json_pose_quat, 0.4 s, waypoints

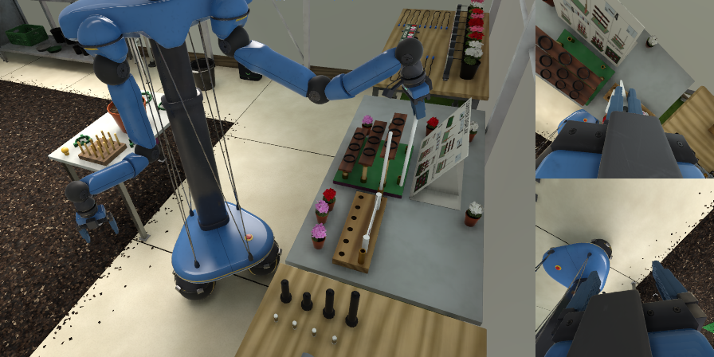R 266 -451 66, 0 0 -100, 0 -100 0, 94. L 574 669 440, 8 32 -95, 97 -25 0, 11. Base. Camera 1369 -110 1097, -72 22 -66, 36 93 -8
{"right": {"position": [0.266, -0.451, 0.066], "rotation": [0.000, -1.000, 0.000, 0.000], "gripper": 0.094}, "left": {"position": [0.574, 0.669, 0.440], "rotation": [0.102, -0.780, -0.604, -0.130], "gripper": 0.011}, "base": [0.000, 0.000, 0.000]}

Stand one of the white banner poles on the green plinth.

{"left": {"position": [0.464, 0.777, 0.430], "rotation": [0.109, -0.744, -0.647, -0.127], "gripper": 0.000}}
